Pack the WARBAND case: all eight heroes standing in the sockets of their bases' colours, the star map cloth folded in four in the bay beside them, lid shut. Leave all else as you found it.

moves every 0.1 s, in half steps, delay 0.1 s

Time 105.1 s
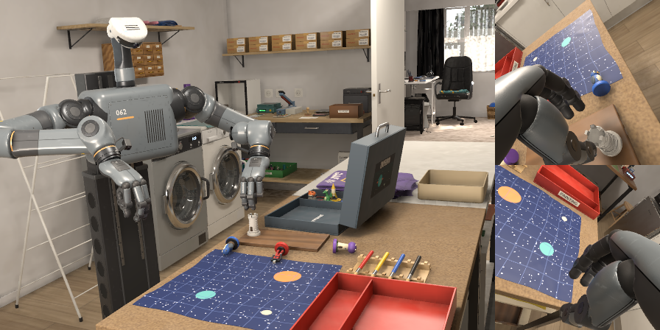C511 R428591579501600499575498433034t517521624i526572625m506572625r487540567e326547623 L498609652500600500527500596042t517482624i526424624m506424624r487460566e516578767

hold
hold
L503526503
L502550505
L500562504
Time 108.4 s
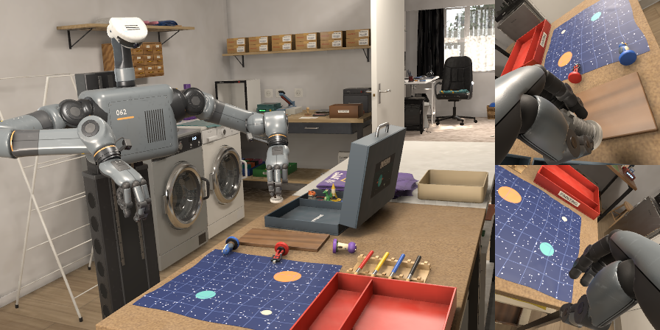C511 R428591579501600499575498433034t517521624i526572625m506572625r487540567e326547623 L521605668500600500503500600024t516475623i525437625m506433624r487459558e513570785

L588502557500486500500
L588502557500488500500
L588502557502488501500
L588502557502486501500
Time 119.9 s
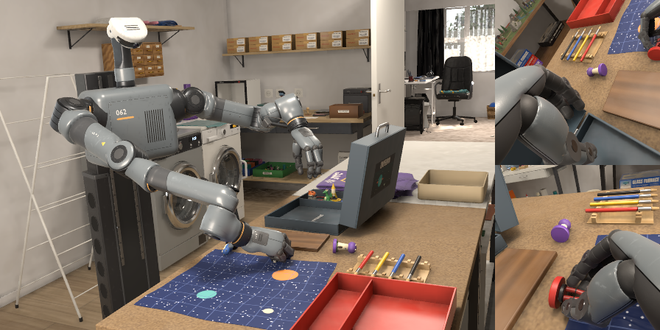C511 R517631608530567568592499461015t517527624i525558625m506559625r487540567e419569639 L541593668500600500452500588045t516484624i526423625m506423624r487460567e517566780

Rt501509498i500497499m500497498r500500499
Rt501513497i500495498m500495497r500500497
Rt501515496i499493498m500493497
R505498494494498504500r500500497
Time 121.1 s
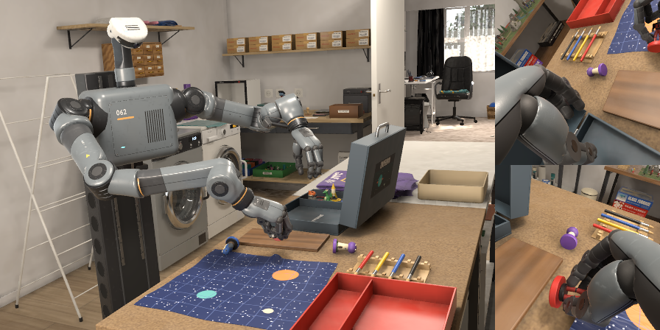C511 R515619615518592535595493470012t517530624i524558625m506559625r487541558e401581632 L541593668500600500452500588045t516484624i526423625m506423624r487460567e517566780

R496502547465492509500r500501499
R499502546464494508500
R497502545464494508500
R497502545465492509500
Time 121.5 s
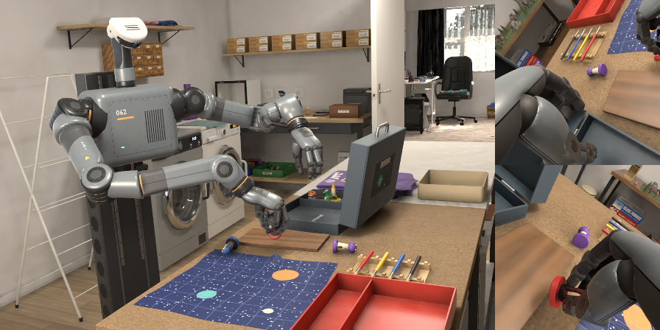C511 R513619624511599509597491477012t517530624i524558625m506558625r487542557e399584633 L541593668500600500452500588045t516484624i526423625m506423624r487460567e517566780

R497504545465492509500
R497504545464494508500
R497504545464494508500
R499504546464494508500
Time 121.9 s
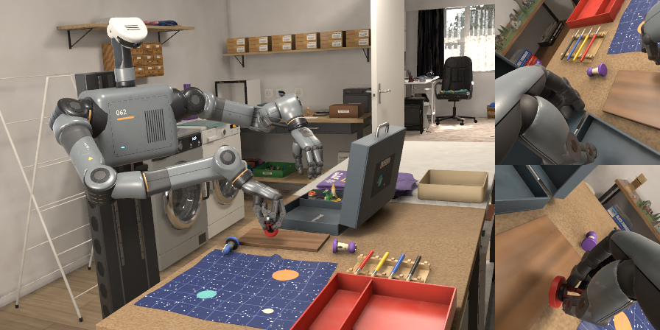C511 R511619634506598479598491485012t517530624i524558625m506558625r487542557e401585635 L541593668500600500452500588045t516484624i526423625m506423624r487460567e517566780

R497504545465494509500
R497506545465494509500
R497506545464492508500
R498506543464492508500
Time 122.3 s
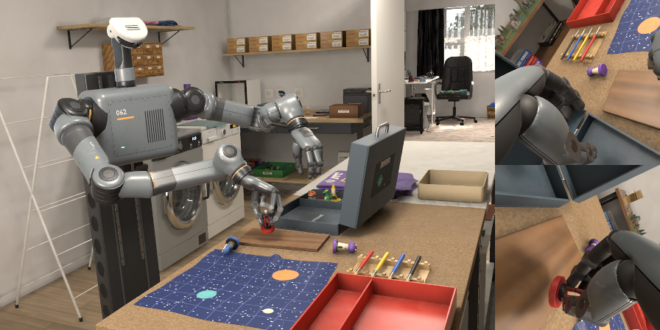C511 R510619642503590456599493491012t517530624i524558625m506558625r487542557e404585637 L541593668500600500452500588045t516484624i526423625m506423624r487460567e517566780

R498508543465494509500
R499514537465494510500
R502518529465494509500t500512497i500494498r500501499
R503522519468494508500t500511497i500495498m500495498
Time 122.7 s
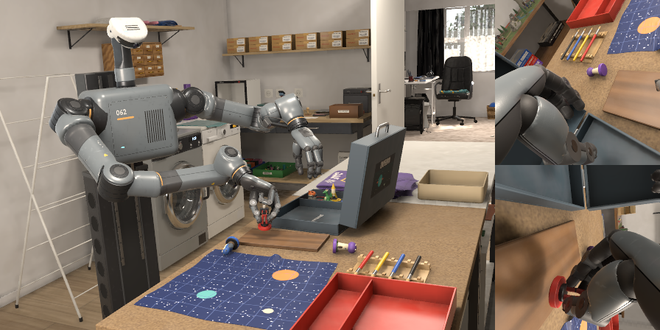C511 R508621649500573432600497498012t516530624i524558625m506559625r486542557e410584642 L541593668500600500452500588045t516484624i526423625m506423624r487460567e517566780

R502524510473496506500t500509497
R505520504483498503500
R505514502492498503500i500496499
Rt501510498
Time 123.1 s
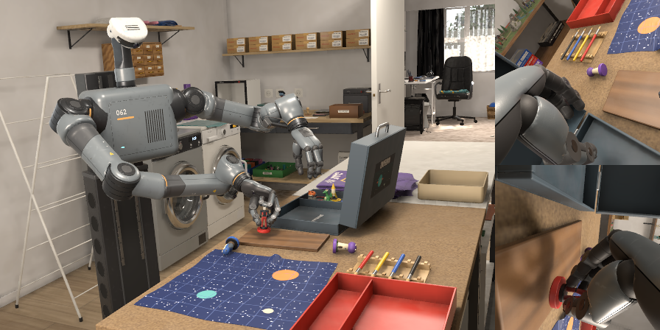C511 R508623650500565424600500500012t516529623i524558625m506558625r486543556e412584644 L541593668500600500452500588045t516484624i526423625m506423624r487460567e517566780

hold
R504506500500500500500
hold
hold
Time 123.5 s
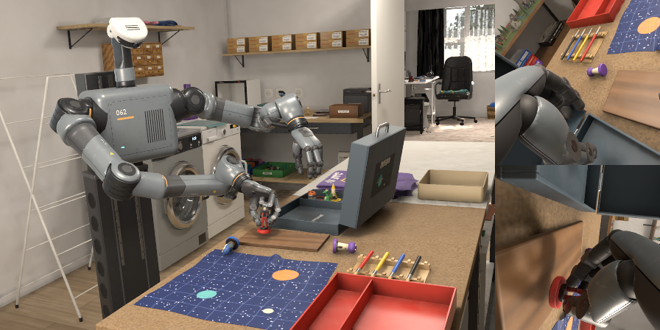C511 R508623650500565424600500500012t516529624i524558625m506559625r486543556e412585644 L541593668500600500452500588045t516484624i526423625m506423624r487460567e517566780

R504508502
R504512502
R504516500
R504516500e471500472
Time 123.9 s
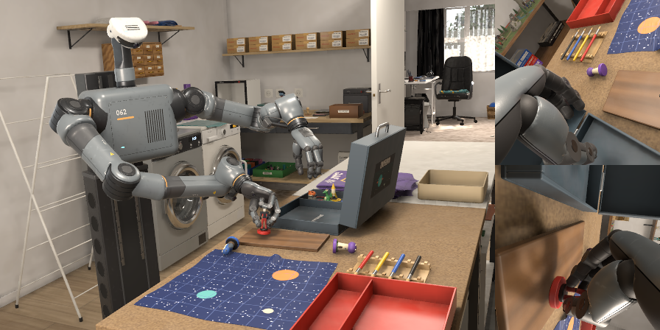C511 R508625650500565424600500500012t516529624i524558625m506559625r486543556e411585644 L541593668500600500452500588045t516484624i526423625m506423624r487460567e517566780

R505516502
R506516501
R504516500
R504516500
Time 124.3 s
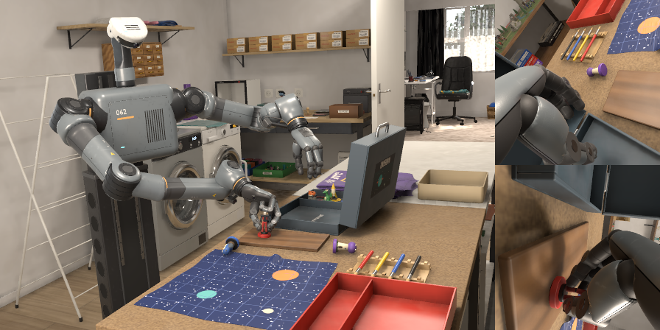C511 R508627650500565424600500500012t516529624i524558625m506558625r486543556e412585645 L541593668500600500452500588045t516484624i526423625m506423624r487460567e517565780

R504502502 L503502503500500500500
Rt502512497i500495498
hold
hold
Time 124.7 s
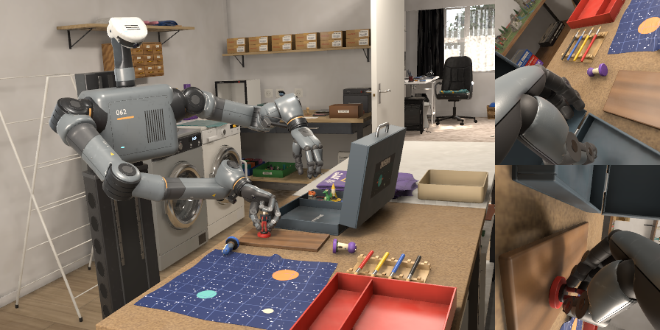C511 R508627650500565424600500500012t516529624i524558625m506558625r486543556e412585645 L541592668501600500452500588045t516484624i526423625m506423624r487460567e517565781

hold
hold
R504506500t501508498i500497499m500497499
R504508500t500502500i500499500m500499500
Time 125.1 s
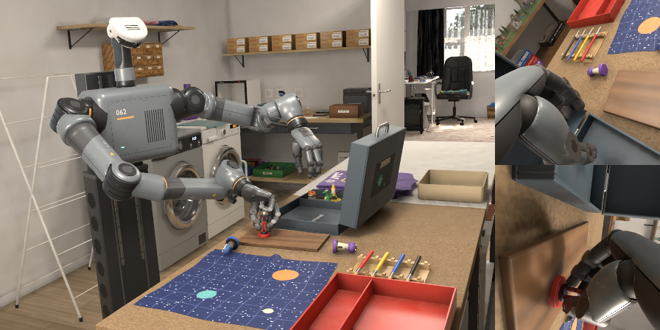C511 R508627650500565424600500500012t516529624i524558625m506558625r486543556e412585645 L541592668501600500452500588045t516484624i526423625m506423624r487460567e517565781

R504508500t500499500i500501500m500501500
Rt500499500i500501500m500501500
Rt500498500i500502500m500502500
Rt500498500i500503500m500503500
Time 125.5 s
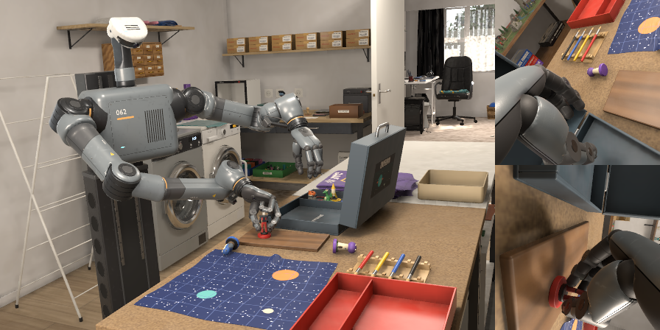C511 R508627650500565424600500500016t516527624i525559625m506560625r486543556e411585645 L541592668501600500452500588045t516484624i526423625m506423624r487460567e517565781

Rt500494500i501509500m500508500r500499502
R505504502t500491500i501513500m500513500r500499505
R505496509t500494500r500500506
R505488518t500498500r500499505
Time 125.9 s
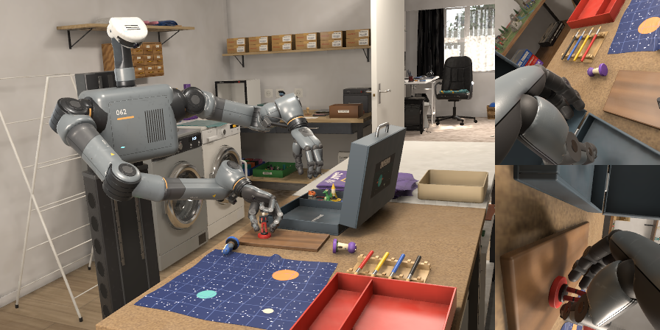C511 R508626651500565424600500500036t516519624i526572625m506572625r487542561e412585645 L541592668501600500452500588045t516484624i526423625m506423624r487460567e517565781

R505482524r500499505
R505476528r500499504
R507470534r500499503
R506460536
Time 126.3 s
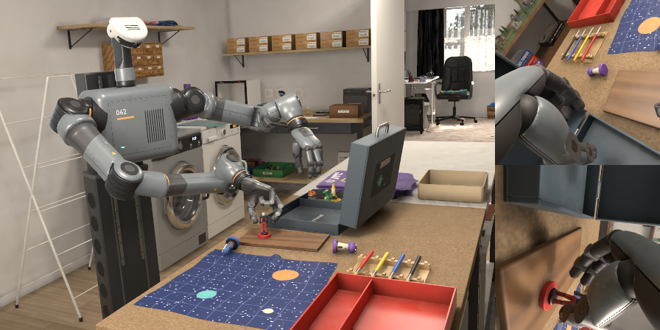C511 R508619658500565424600500500037t516520624i526573625m506573625r487541566e414584647 L541592668501600500452500588045t516484624i526423625m506423624r487460567e517565781

R502438521
R498422499503502499500t500499500i500502500m500501500r500500501e477482454
R491442481517504497500t500495500i500505500m500505500
R486474472531506494500
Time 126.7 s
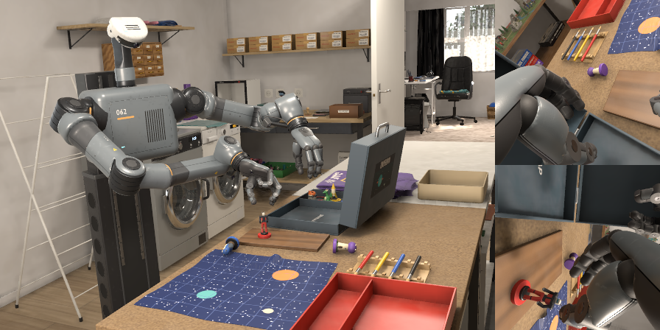C511 R507606658500569427600499499039t516519624i526575625m506575625r487540567e414581644 L541592668501600500452501588045t516484624i526423625m506423624r487460567e517565781

R483494466536508494500
R480500462536508494500
R478504461536508492500
R478506461536506492500
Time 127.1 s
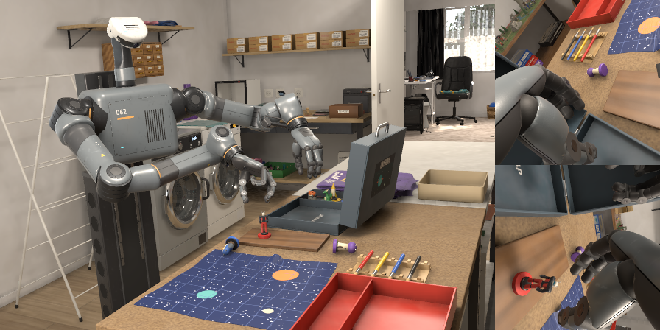C511 R501605650501586449600495492046t516515624i526578625m506578625r487540567e404585638 L541592668501600500452500588045t516484624i526423625m506423624r487460567e517565781

R476508461536506492500
R477508459536508494500
R477508459537508495500
R478510461538508493500
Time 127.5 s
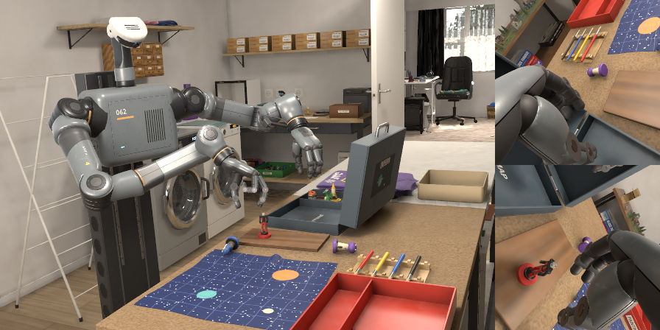C511 R496606642503597474599493486046t516515624i526578625m506578625r487540567e393590635 L541592668501600500452500588045t516484624i526423625m506423624r487460567e517565781

R476512461536508492500
R477512459536508492500
R476512461536508492500
R476514461536508492500
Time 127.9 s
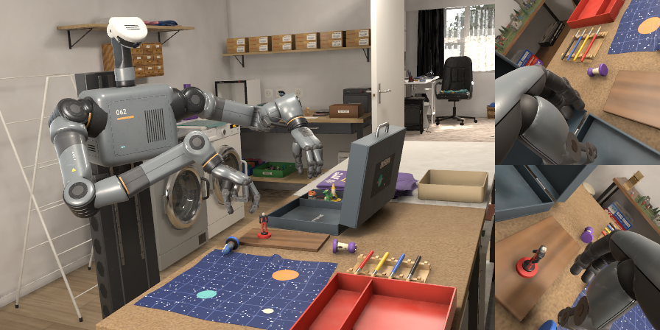C511 R490608634509600502597492478046t516515624i526578625m506578625r487540567e383594635 L541592668501600500452500588045t516484624i526423625m506423624r487460567e517565781

R476516461538506493500
R476516461538506493500
R475518458536508494500
R476518461536508494500
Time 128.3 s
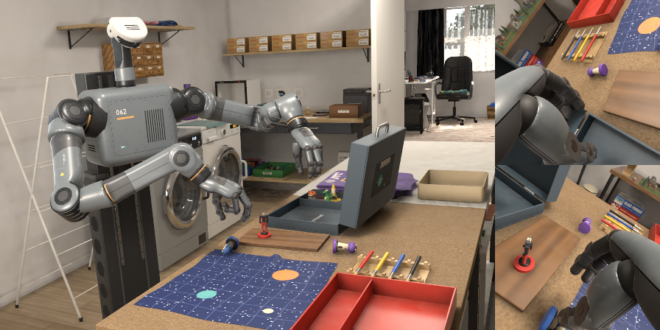C511 R484611625515594531595495470046t516515624i526578625m506578625r487540567e375596636 L541592668501600500452500588045t516484624i526423625m506423624r487460567e517565781

R476520461538508493500
R475522462536508492500
R476520465534506493500
R481516469528506495500
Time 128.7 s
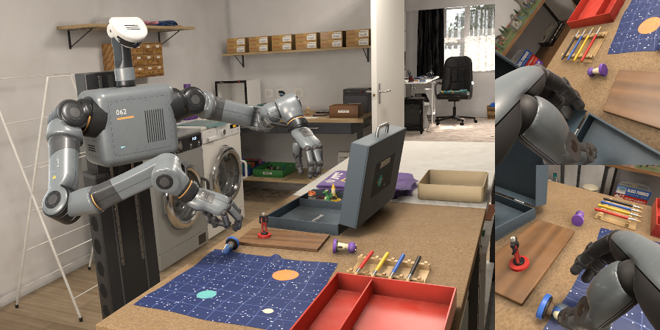C511 R478614617522581554593498464046t516515624i526578625m506578625r487540567e369598637 L541592668501600500452500588045t516484624i526423625m506423624r487460567e517565781

R489514480520504496500
R495510491512502499500
R499506497
hold
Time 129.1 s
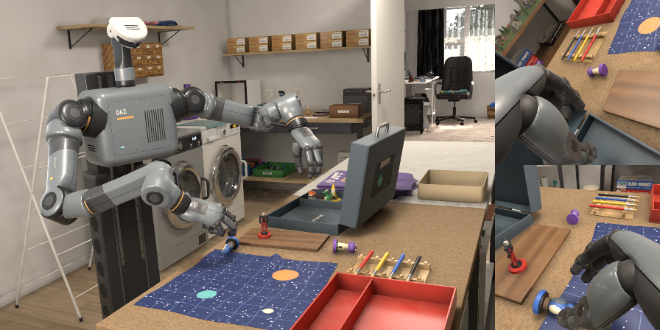C511 R477615615524577560593500463046t516515624i526578625m506578625r487540567e368598637 L541592668501600500452500588045t516484624i526423625m506423624r487460567e517565781

hold
R507520508
R514538517500498500500
R520552524
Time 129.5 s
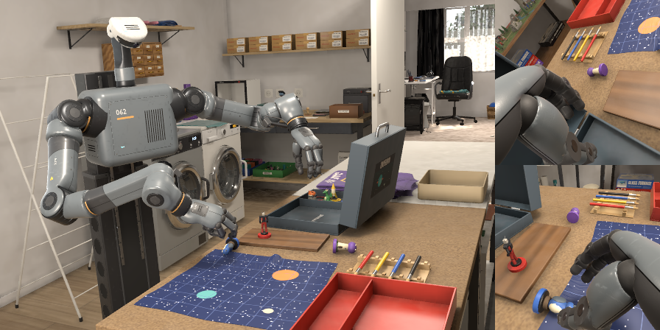C511 R478619617524577560593500464046t516515624i526578625m506578625r487540567e369599639 L541592668501600500452500588045t516484624i526423625m506423624r487460567e517565781

R523556528500498500500
R518556528
R514546526
R512536523
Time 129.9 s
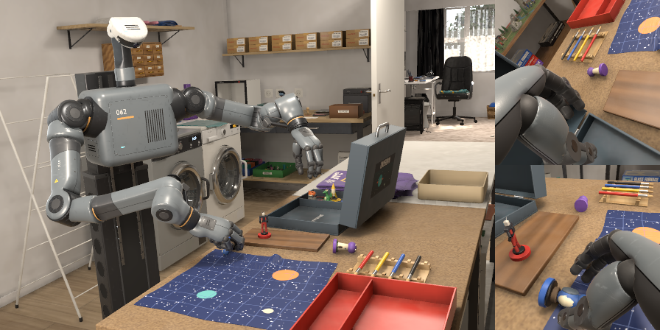C511 R481629622523576560594500465046t516515624i526578625m506578625r487540567e371602642 L541592668501600500452500588045t516484624i526423625m506423624r487460567e517565781

R509526519
hold
R501514507
Rt501508500i500495500m500496501
